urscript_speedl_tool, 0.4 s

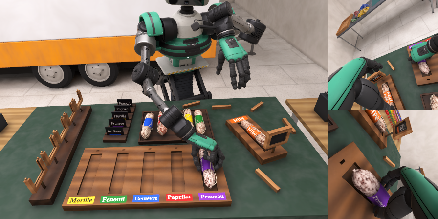R 119 619 531, 8 92 -39, 100 -8 2, 42, tips 14 17 124, 24 74 125, 6 74 125, -10 42 56, -22 42 51. L 200 376 710, 0 100 0, -33 0 95, 96, tips 15 12 123, 21 -106 124, 4 -106 125, -13 -107 122, -28 -104 102. Base. Camera 1485, -3 57 82, 100 5 0

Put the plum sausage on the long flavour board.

speedl(in_tool([-0.022, 0.005, -0.048, 0.00, 0.00, 0.00]), a=5) # right
rq_move(128) # right
set_thumb([0.003, -0.007, 0.000]) # right
set_index([0.000, 0.006, 0.000]) # right
set_middle([0.000, 0.007, 0.000]) # right
set_ring([-0.001, -0.004, 0.011]) # right
set_little([0.000, -0.001, 0.009]) # right
speedl(in_tool([0.000, 0.000, 0.000, 0.00, 0.00, 0.00]), a=5) # left
rq_move(0) # left
set_thumb([0.000, 0.000, 0.000]) # left
set_index([0.000, 0.000, 0.000]) # left
set_middle([0.000, 0.000, 0.000]) # left
set_ring([0.000, 0.000, 0.000]) # left
set_little([0.000, 0.000, 0.000]) # left
set_base([0.000, 0.000, 0.000])
